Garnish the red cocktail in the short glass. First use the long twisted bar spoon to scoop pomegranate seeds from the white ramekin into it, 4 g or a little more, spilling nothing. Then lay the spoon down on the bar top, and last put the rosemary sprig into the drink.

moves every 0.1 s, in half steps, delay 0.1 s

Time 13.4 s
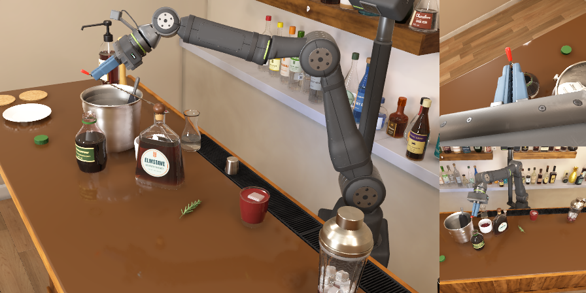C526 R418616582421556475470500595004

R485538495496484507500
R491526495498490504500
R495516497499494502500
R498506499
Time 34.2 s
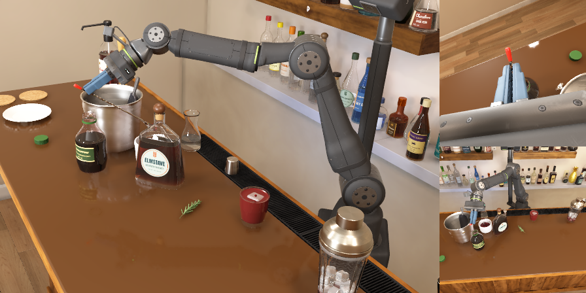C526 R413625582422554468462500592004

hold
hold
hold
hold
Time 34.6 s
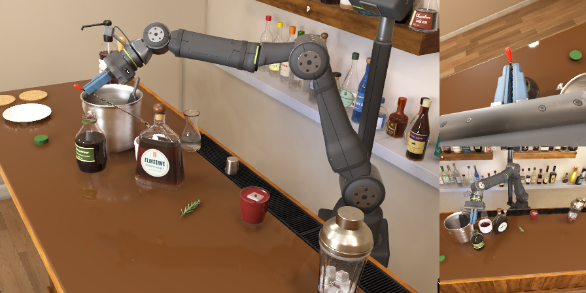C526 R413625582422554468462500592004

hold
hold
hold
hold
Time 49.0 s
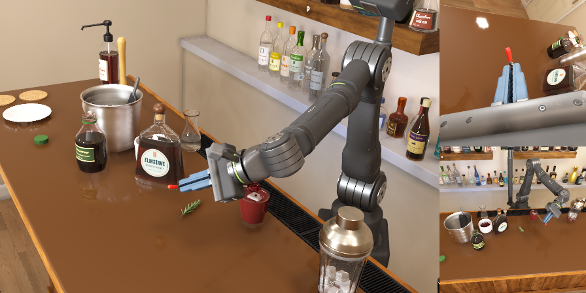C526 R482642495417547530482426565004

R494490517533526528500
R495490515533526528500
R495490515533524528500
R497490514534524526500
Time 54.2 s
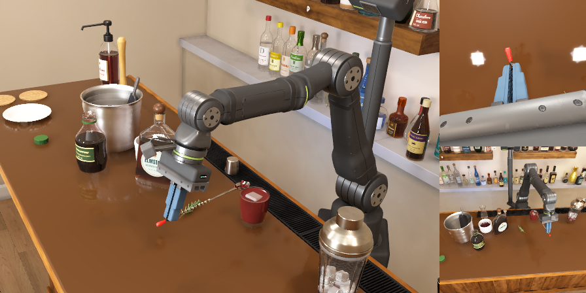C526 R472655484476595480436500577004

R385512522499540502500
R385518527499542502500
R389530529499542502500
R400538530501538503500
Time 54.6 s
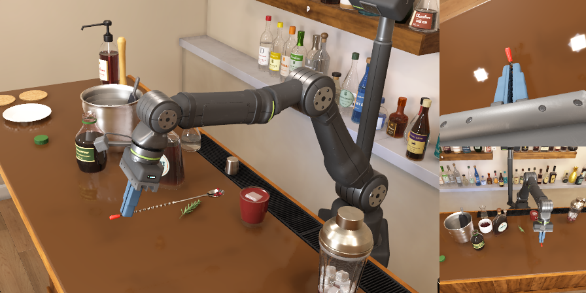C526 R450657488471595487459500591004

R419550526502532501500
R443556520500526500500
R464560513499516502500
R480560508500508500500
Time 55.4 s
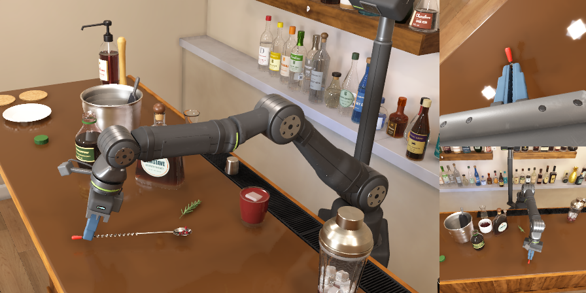C526 R430679495468595495486500599004

R500510500
R500506500
hold
hold
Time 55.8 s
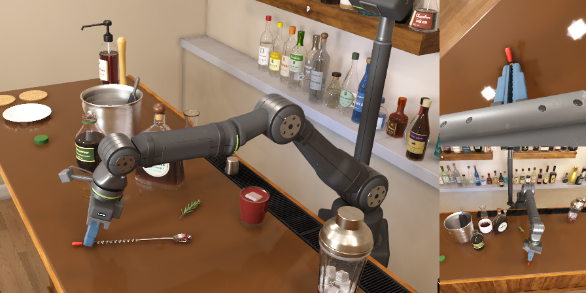C526 R430682495468595495486500599004

hold
hold
hold
R500500500500500500524
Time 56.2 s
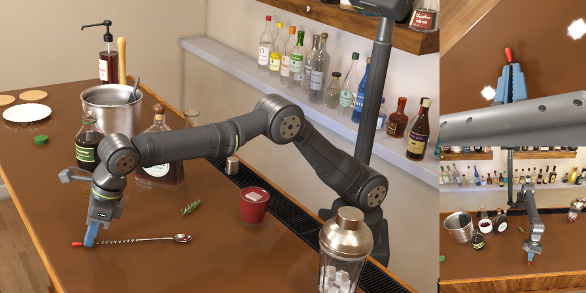C526 R430682495468595496486500599004

hold
hold
hold
hold
hold
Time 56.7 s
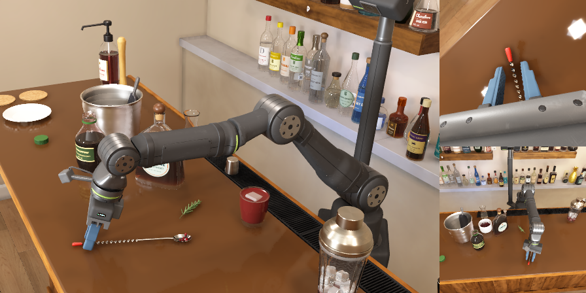C526 R430682495468595496486500599028

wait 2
R500490500500500500504
R502478501500500500507
R510466503504496497500
R519458507507490495503
R537458516514482489500
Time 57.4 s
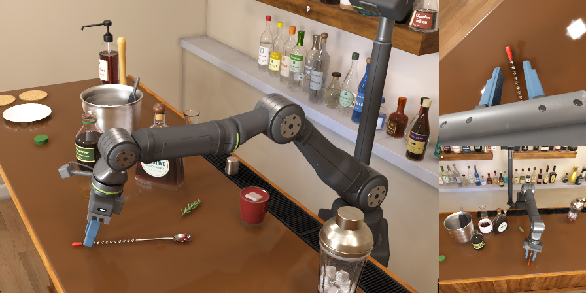C526 R431678495469595496485499599035

R553466527522474484504
R571482536528462476500
R585496545532454469503
R594502550530450464500
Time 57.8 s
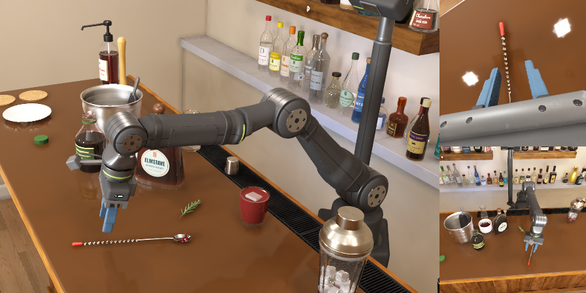C526 R442671500480598505466488593041

R599500553529448461500
R596496554528450458500
R595492551524452456500
R583490544518458460500
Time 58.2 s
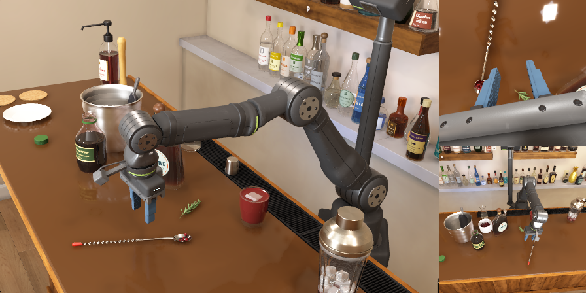C526 R462671511501598522431485571044

R567488536515468467500
R547492526510478476500
R528494516505486485500
R512496508505494491500
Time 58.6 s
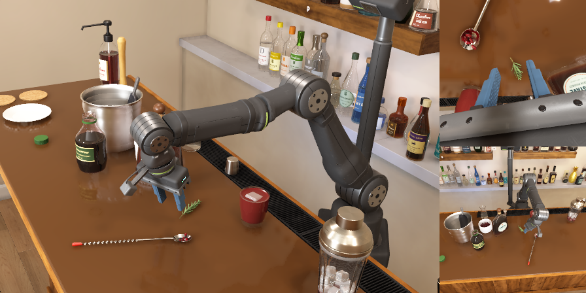C526 R476668518517593534413498550044

R505500503502498496500
hold
hold
R502508505
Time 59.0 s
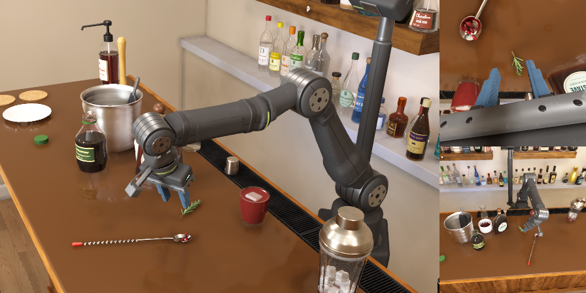C526 R478668519519592536412500547044

R508514515
R514524530
R520532540500500500497
R522536540
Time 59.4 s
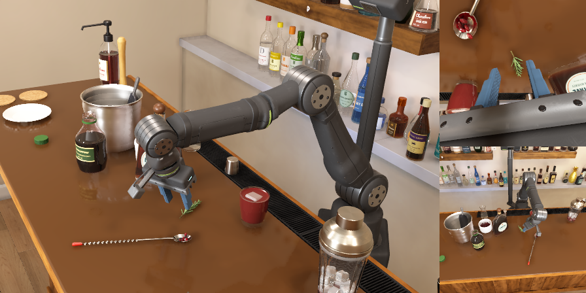C526 R480671523519591536412500547044

R518536536
R511532526
R506528514500502500497
R504522506
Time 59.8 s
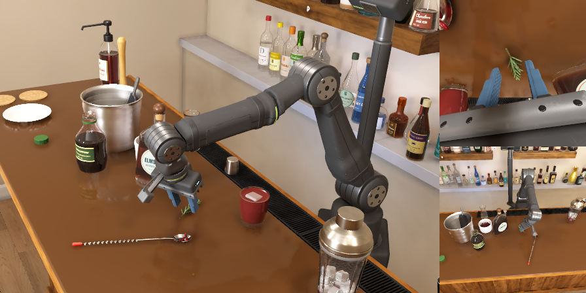C526 R483678530519591536412500547041

R501514503
R502506501
hold
hold
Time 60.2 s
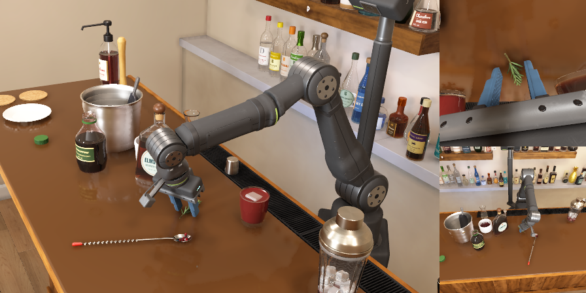C526 R484682531520591536412500548038

hold
R500500500500500500497
R500500500500500500496
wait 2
R500500500500500500497
hold
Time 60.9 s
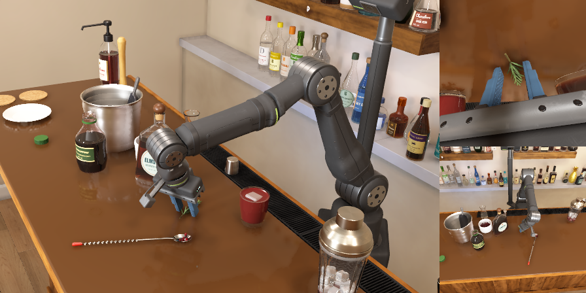C526 R484682531520591535412500548034

R500500500500500500497
hold
R500500500500500500497
hold
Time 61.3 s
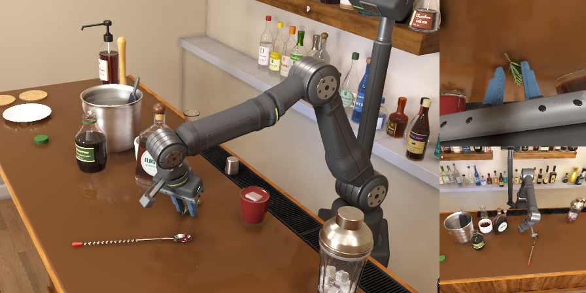C526 R484682531520591535412500548028

R500500500500500500497
hold
R500500500500500500497
hold
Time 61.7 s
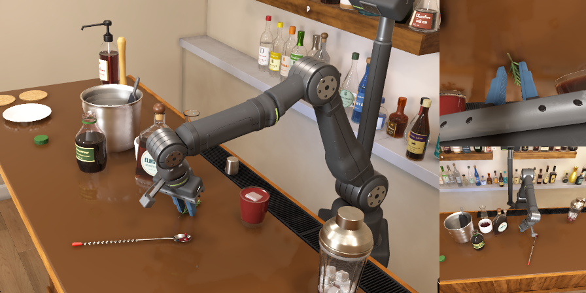C526 R484682531520591535412500548022

hold
hold
R500494500
R500488500
R500470500
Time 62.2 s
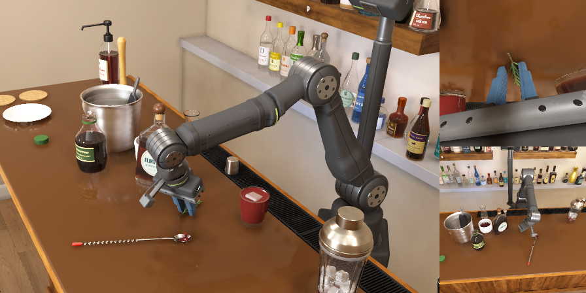C526 R484681531520591535412500548021

R501452498500498500500
R505436498499496502500
R512426495497492501500
R520424492495484502500
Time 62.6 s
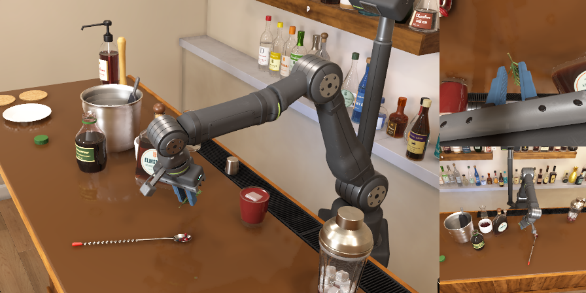C526 R484672531519592536412500547021

R529434488491478504500
R539444486488472505500
R542454483487468504500
R544460484486466502500
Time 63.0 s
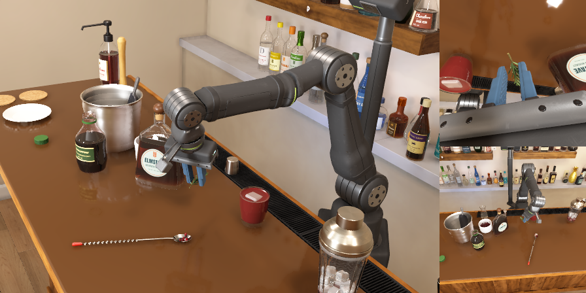C526 R490658528511594532406500533021

R545464487486466502500
R545468487486468502500
R546468490484468501500
R544472489485468499500
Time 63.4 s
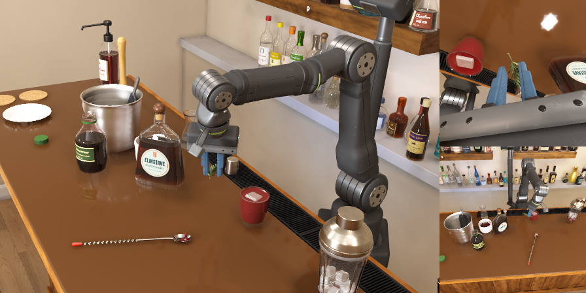C526 R500650525502597524400500509021

R545476491485466499500
R545480491486466497500
R543480495486468497500
R542486492485468495500
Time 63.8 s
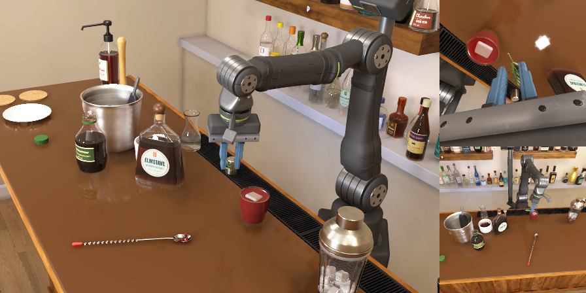C526 R509645523498599513401500484021

R543488495485466495500
R542492497485466495500
R541492499486468493500
R538496499487468491500
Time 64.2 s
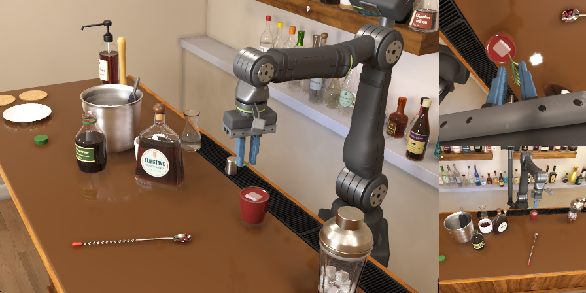C526 R520642522500600500410500457021

R538500499488466492500
R538502499488466492500
R538506501487468491500
R535510502488466489500
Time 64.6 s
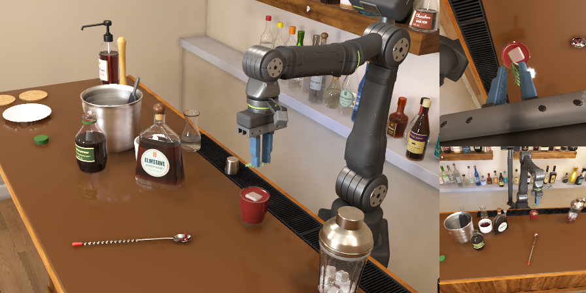C526 R527642522506600493421500439021

R535510502490468488500
R530512499492470489500
R524512501493476492500
R515508501496484494500
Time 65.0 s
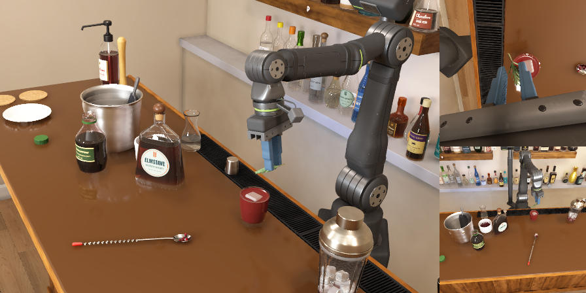C526 R534644522516598487437500422021

R510504503497490496500
R504504500
hold
R500500500
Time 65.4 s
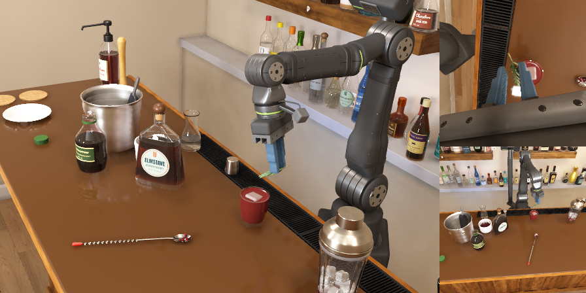C526 R536645522520597487444500417021

hold
R500500500
R500506500497500496500
R497512501496502494500
R495522502494504490500
R495530502490506488500
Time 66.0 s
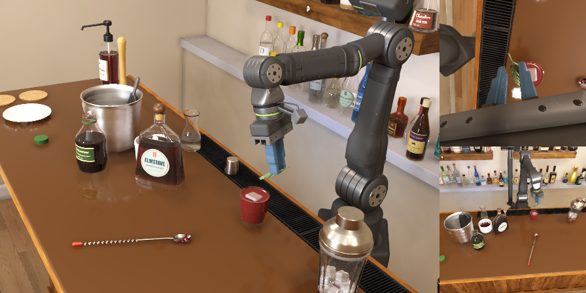C526 R536647522522596485444500417021

R496530503490506488500
R496524503493504492500
R497520501496500494500
R497518501497500496500
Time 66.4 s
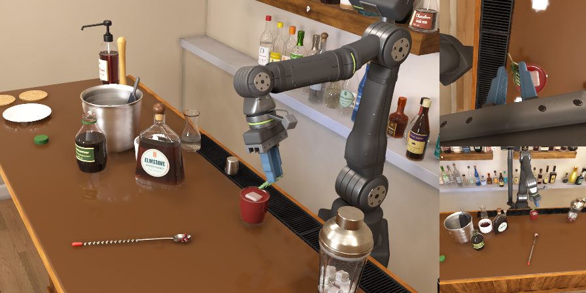C526 R535652523529593478441499420021

R498514499
R499512497
R498508495
R496506494502500501500
